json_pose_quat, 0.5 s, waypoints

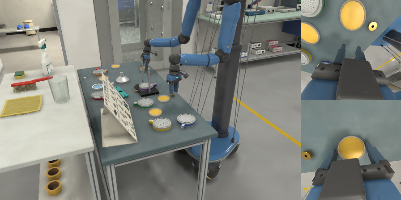R 411 -475 21, 20 0 -98, 1 -100 0, 93. L 420 178 88, 1 0 -100, -92 -40 -1, 34. Base. Camera 1031 1500 822, -28 -83 -48, -94 33 -2
{"right": {"position": [0.411, -0.475, 0.021], "rotation": [0.002, 0.995, 0.003, 0.099], "gripper": 0.093}, "left": {"position": [0.420, 0.178, 0.088], "rotation": [0.001, -0.835, 0.550, -0.004], "gripper": 0.034}, "base": [0.000, 0.000, 0.000]}

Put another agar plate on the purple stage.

{"right": {"rotation": [-0.002, 0.995, 0.001, 0.101], "gripper": 0.081}, "base": [0.000, 0.000, 0.001]}
